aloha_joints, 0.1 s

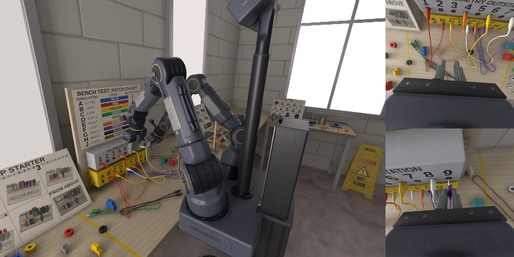R joints -25 51 -30 95 -24 3 30, 634 -164 171, 60 0 -80, -1 -100 0, 11. L joints -40 37 -25 97 -13 42 27, 518 77 262, 26 0 -96, 0 -100 0, 21. Torso joints 583. Base. Camera -167 678 679, 47 -82 -32, -86 -51 4
[-0.698, 0.642, -0.442, 1.684, -0.229, 0.731, 0.464, 0.19, -0.436, 0.892, -0.516, 1.664, -0.421, 0.045, 0.522, 0.10, 0.583, 0.000, 0.000, 0.000]

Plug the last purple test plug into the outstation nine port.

[-0.698, 0.642, -0.442, 1.684, -0.228, 0.731, 0.464, 0.19, -0.484, 0.925, -0.589, 1.689, -0.403, -0.054, 0.548, 0.00, 0.583, 0.000, 0.000, 0.000]
